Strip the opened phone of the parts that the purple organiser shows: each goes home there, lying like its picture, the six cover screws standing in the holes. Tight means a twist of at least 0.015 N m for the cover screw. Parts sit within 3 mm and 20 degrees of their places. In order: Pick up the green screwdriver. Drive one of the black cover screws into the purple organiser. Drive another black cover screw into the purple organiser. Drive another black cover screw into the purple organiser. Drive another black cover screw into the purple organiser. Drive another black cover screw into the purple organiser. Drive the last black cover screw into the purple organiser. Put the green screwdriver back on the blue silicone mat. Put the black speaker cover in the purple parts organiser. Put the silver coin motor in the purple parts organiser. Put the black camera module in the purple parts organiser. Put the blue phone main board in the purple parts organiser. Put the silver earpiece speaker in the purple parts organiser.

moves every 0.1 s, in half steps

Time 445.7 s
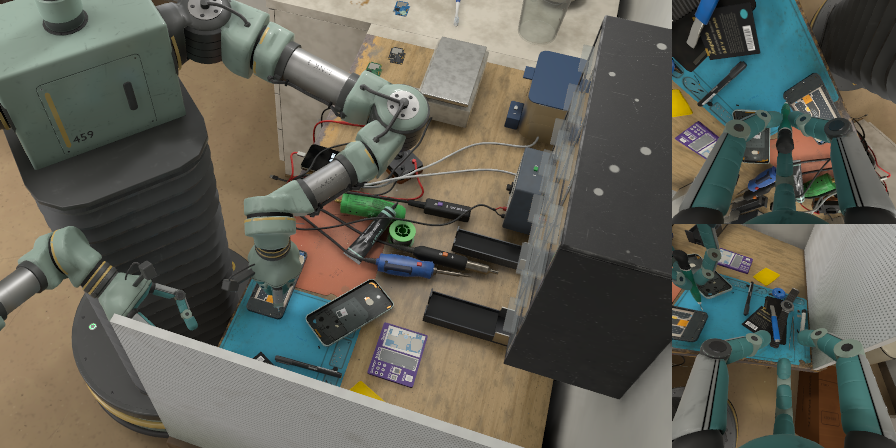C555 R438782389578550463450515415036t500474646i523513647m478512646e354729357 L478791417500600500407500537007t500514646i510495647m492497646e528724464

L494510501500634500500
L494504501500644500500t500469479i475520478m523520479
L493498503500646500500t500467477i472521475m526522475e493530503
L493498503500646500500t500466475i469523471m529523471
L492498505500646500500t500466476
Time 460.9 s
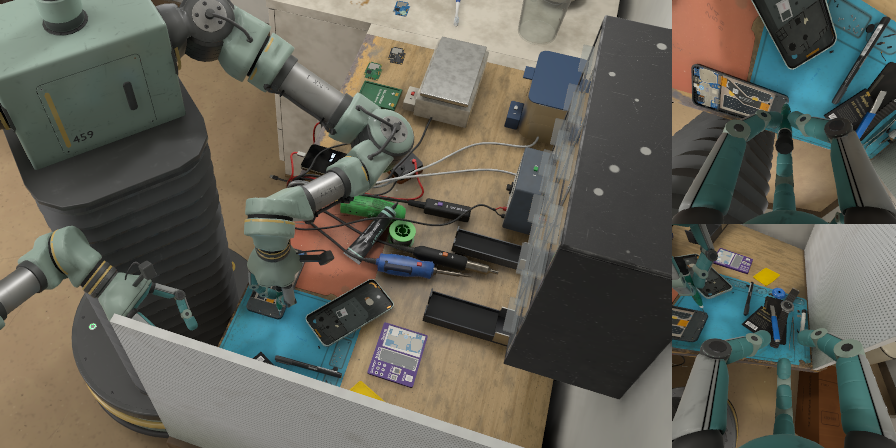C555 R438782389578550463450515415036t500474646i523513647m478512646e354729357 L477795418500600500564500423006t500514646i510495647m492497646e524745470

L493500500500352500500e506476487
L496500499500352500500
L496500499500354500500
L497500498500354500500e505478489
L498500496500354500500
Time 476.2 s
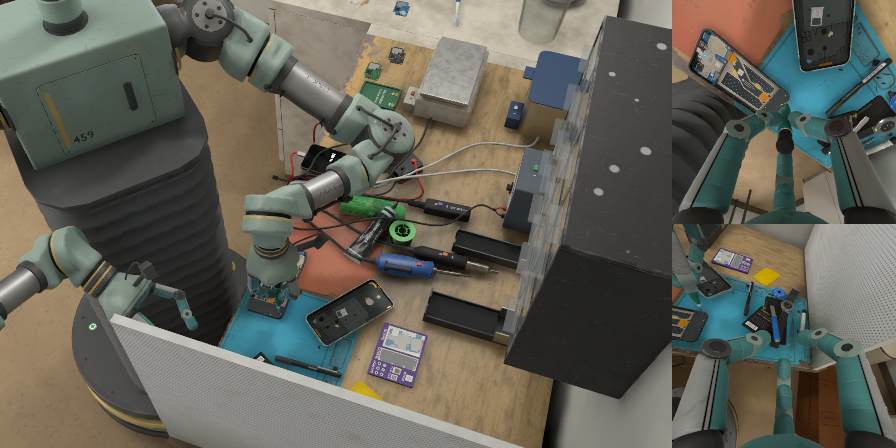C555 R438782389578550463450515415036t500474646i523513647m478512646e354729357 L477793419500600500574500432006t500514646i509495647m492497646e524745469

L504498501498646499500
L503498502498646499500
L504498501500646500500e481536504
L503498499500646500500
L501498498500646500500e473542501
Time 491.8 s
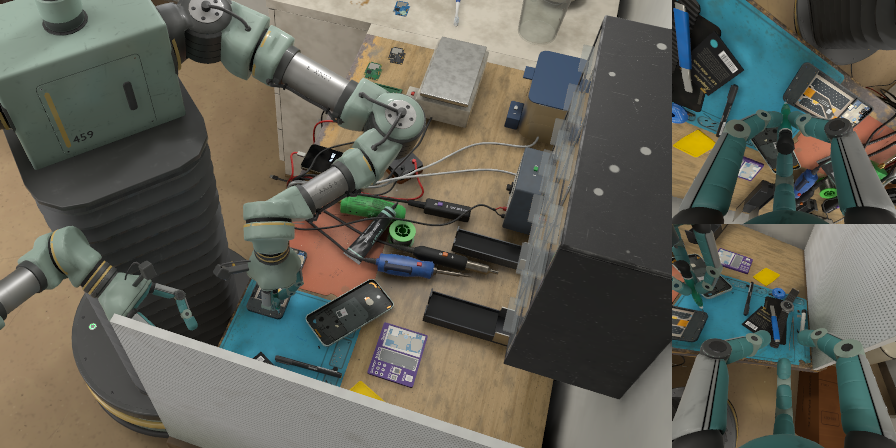C555 R438782389578550463450515415036t500474646i523513647m478512646e354729357 L477794417500600500424500565006t500514646i510496646m492497646e527730465

L502502504500402500500
L501502503500446500500
hold
hold
hold
hold
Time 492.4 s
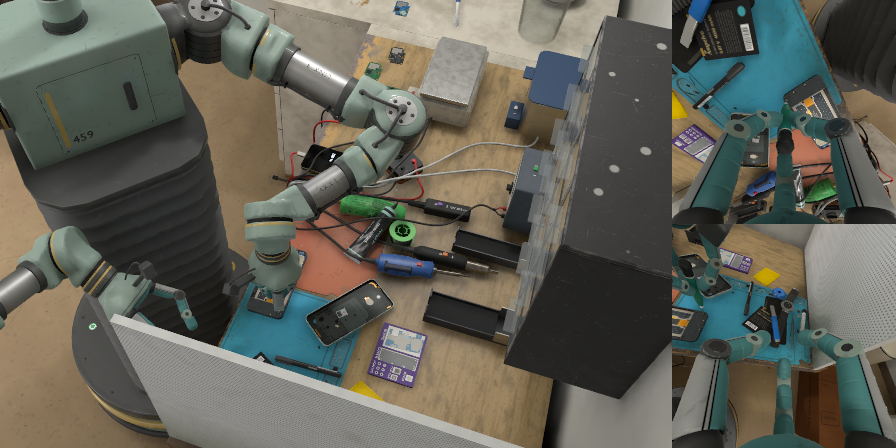C555 R438782389578550463450515415036t500474646i523513647m478512646e354729357 L478794417500600500407500536006t500514646i510496646m492497646e528728465

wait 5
L499500504
L499498504
L499496504
L499494502
Lt500471482i475520478m523521479
L499492502t500474484i479518482m518519483
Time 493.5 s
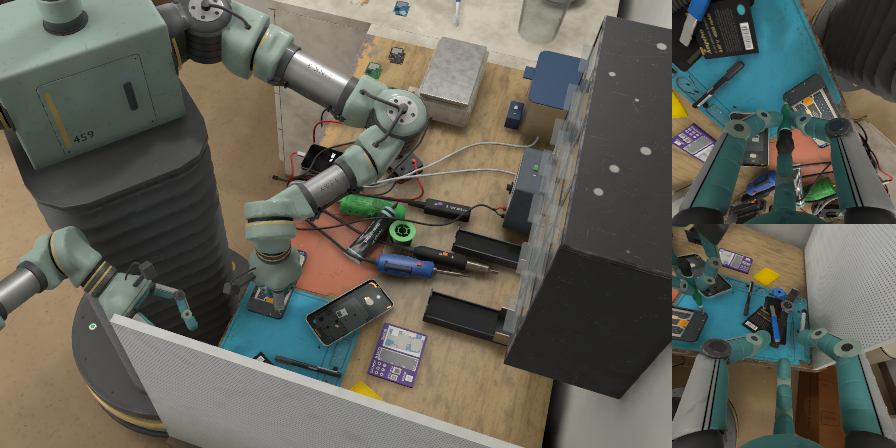C555 R438782389578550463450515415036t500474646i523513647m478512646e354729357 L478794417500600500407500536006t500514646i510495647m492497646e528727465

L499492502
L499490502m519519483
L499488502t500472483
hold
hold
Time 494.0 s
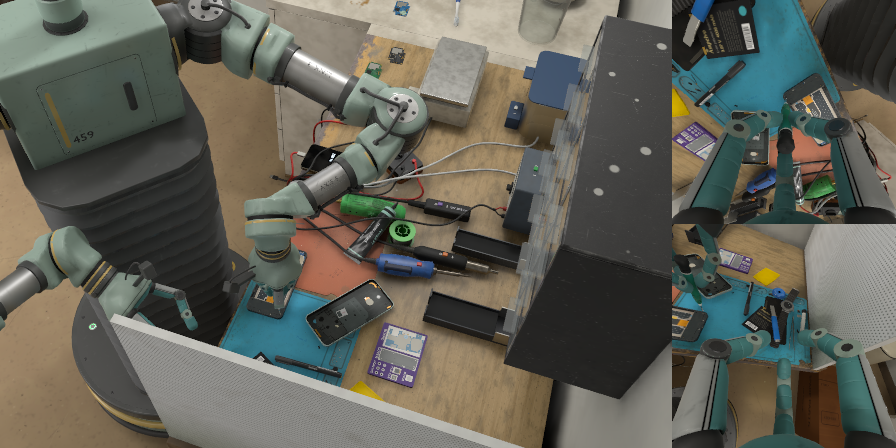C555 R438782389578550463450515415036t500474646i523513647m478512646e354729357 L478792417500600500407500536007t500514646i510495647m492497646e528726465

hold
hold
L497498501
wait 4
L499502502
L496506502
L496508502
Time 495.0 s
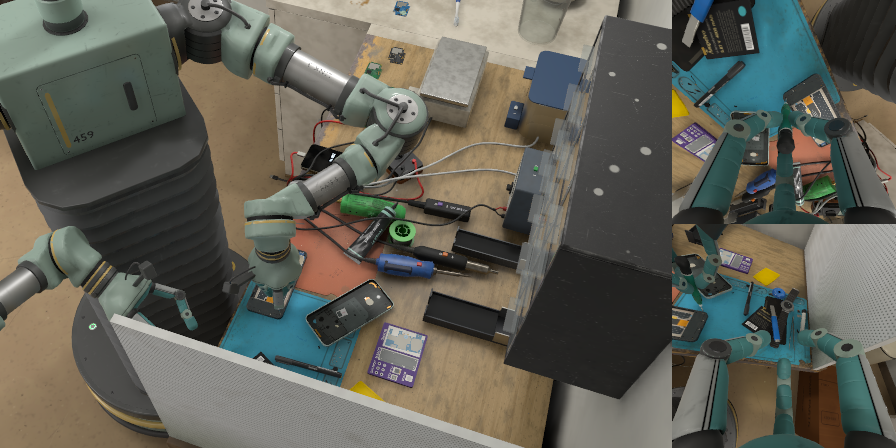C555 R438782389578550463450515415036t500474646i523513647m478512646e354729357 L478793417500600500407500536007t500514646i510495647m492497646e528726465

L496506502
L499506502
L499506502
hold
Lt500470480i475519479m523520479
Lt500467477i472521475m526522475
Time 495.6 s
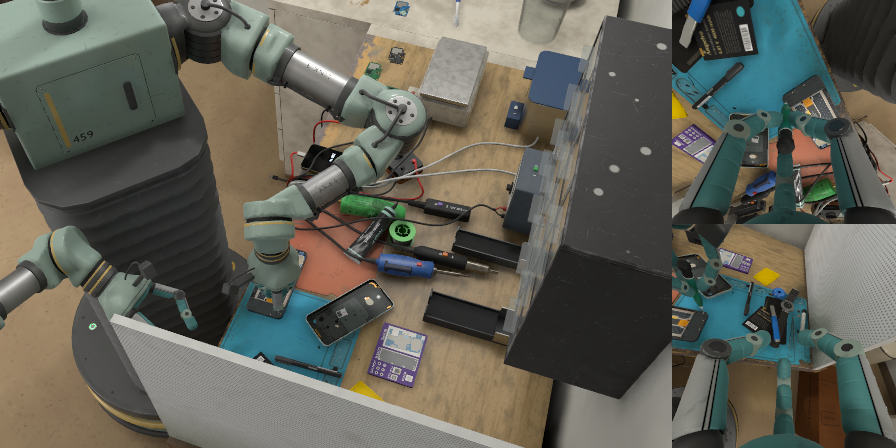C555 R438782389578550463450515415036t500474646i523513647m478512646e354729357 L477794417500600500407500536006t500514646i510495647m492497646e528727465

Lt500466475i469522471m529523471
Lt500467476
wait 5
L501500503
L501496503
hold
hold
L499500502t500471481i475520478m523520479
L499504502500508500500t500474484i479518483m519519483e499514504
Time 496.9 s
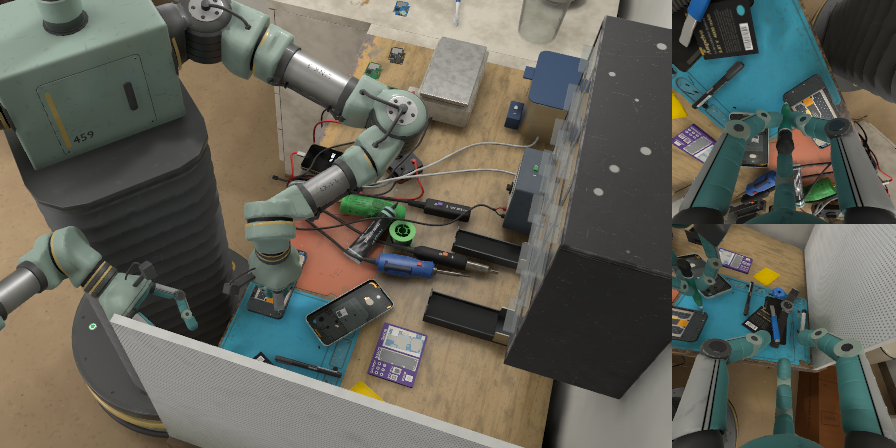C555 R438782389578550463450515415036t500474646i523513647m478512646e354729357 L478794417500600500407500536006t500514646i509495647m492497646e528727465

L497504501500546500500e496522502
L497504501500592500500t500471482i476520479m523520479
L494504501500626500500t500468478i472522475m526521475
L494504501500640500500t500467476i469523471m529523471
L495504504500644500500e492528505
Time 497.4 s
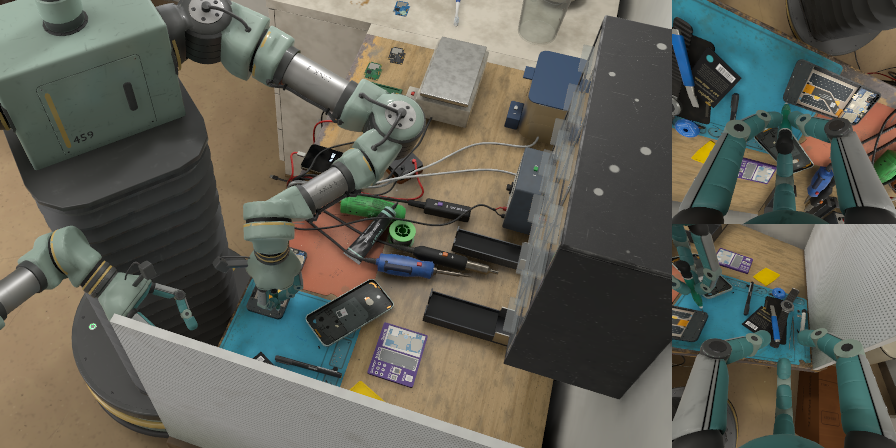C555 R438782389578550463450515415036t500474646i523513647m478512646e354729357 L477794416500600500453500588006t500514646i509495647m492497646e527731465

L495504504500646500500
L496502507500646500500i470523471
L496502507500644500500e492528505
L496502507500644500500e491532506
L497504505500644500500e491534506
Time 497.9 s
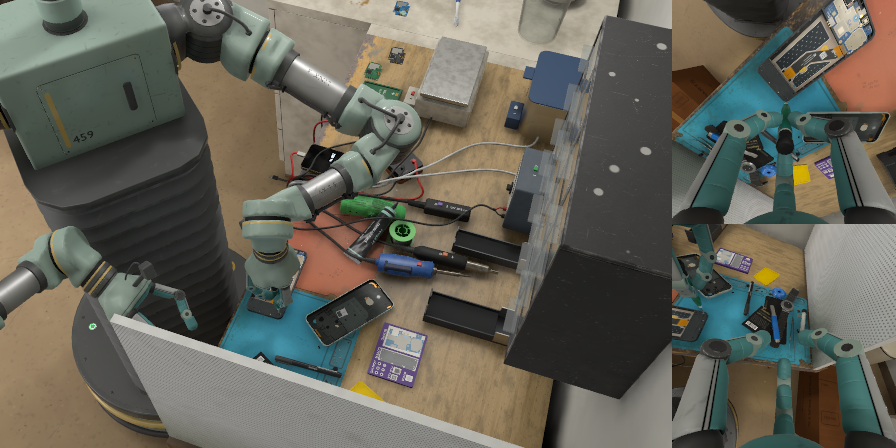C555 R438782389578550463450515415036t500474646i523513647m478512646e354729357 L476794417500600500553500585006t500514646i509495646m492497646e526736467

L498504506500646500500
L498502506500638500500
L498502506500598500500
L498502503500552500500
L498502503500518500500
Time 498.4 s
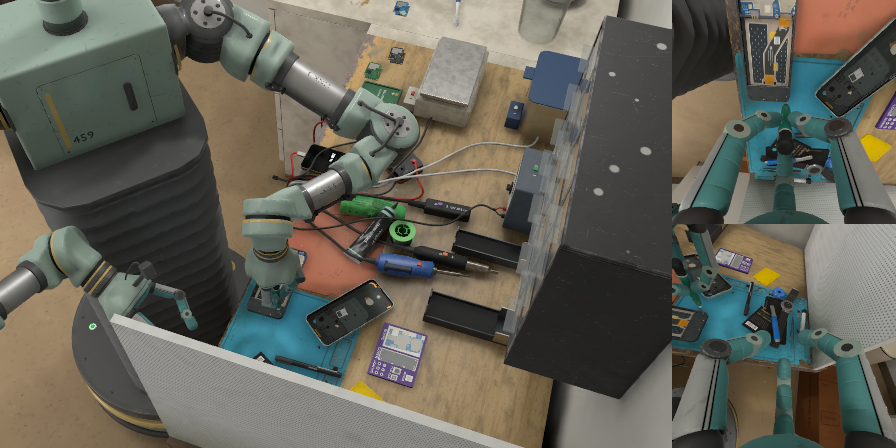C555 R438782389578550463450515415036t500474646i523513647m478512646e354729357 L476794418500600500596500527006t500514646i509495646m492497646e525739468

hold
hold
hold
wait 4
L501502503500546500500e492520505
L501502503500592500500
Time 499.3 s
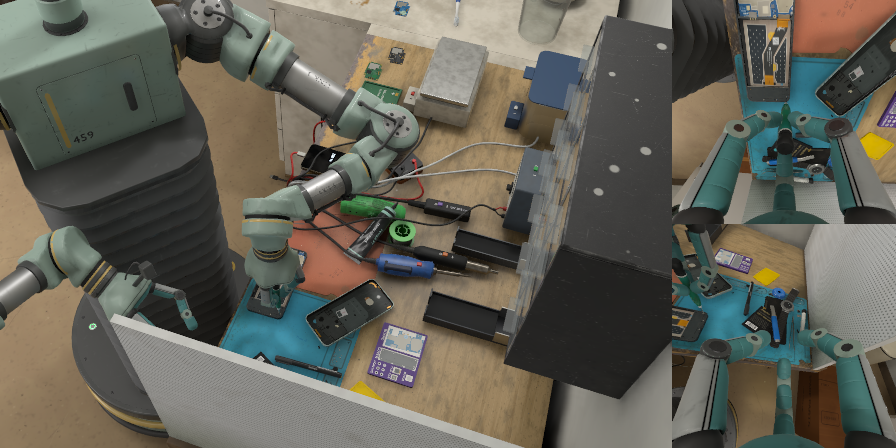C555 R438782389578550463450515415036t500474646i523513647m478512646e354729357 L476794418500600500597500525006t500514646i509495646m492497646e525740468

L501504506500632500500
L501502506500642500500e487534508
L502502504500644500500
L501502503500644500500
L502502501500646500500e484536506
